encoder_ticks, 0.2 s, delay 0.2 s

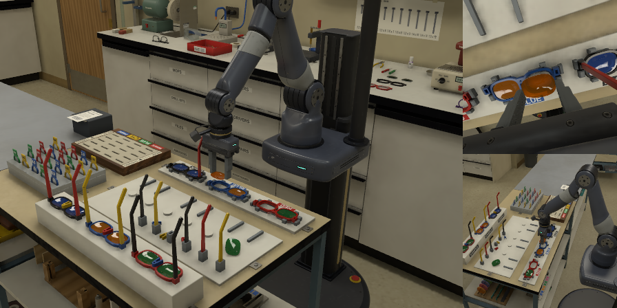R joints 5 33 103 0 43 -5, 443 -34 58, 0 0 -100, -1 -100 0, 51. Torso joints 540. Base. Camera 1452 892 730, -69 -60 -41, -66 75 1
2106,2429,3223,2047,2541,1996,51,540,0,0,2048

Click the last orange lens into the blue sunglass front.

2107,2446,3241,2047,2506,1997,45,540,0,0,2048
